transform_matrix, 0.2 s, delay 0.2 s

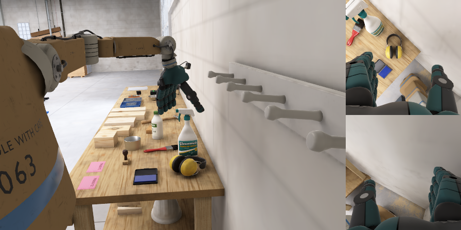R 388 -260 970, 73 47 -50, 48 -87 -12, 156, tips 0 -96 181, 43 93 184, 14 93 184, -14 93 184, -43 93 184. L 386 805 1243, 24 10 -97, 68 -73 9, 156, tips 0 97 180, 43 -93 183, 14 -93 183, -14 -93 183, -43 -93 183. Camera 291 -394 1519, 4 97 -25, 100 -6 -4
right matrix: 0.494 0.476 0.727 0.388 0.148 -0.871 0.469 -0.260 0.857 -0.124 -0.501 0.970; gripper: 0.156; thumb: 0.000 -0.096 0.181; index: 0.043 0.093 0.184; middle: 0.014 0.093 0.184; ring: -0.014 0.093 0.184; little: -0.043 0.093 0.184
left matrix: 0.692 0.682 0.238 0.386 0.681 -0.725 0.100 0.805 0.241 0.093 -0.966 1.243; gripper: 0.156; thumb: 0.000 0.097 0.180; index: 0.043 -0.093 0.183; middle: 0.014 -0.093 0.183; ring: -0.014 -0.093 0.183; little: -0.043 -0.093 0.183

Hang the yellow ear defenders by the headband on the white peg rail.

right matrix: 0.493 0.476 0.728 0.388 0.147 -0.871 0.470 -0.260 0.857 -0.125 -0.499 0.970
left matrix: 0.631 0.745 0.216 0.366 0.718 -0.667 0.199 0.833 0.292 0.030 -0.956 1.158
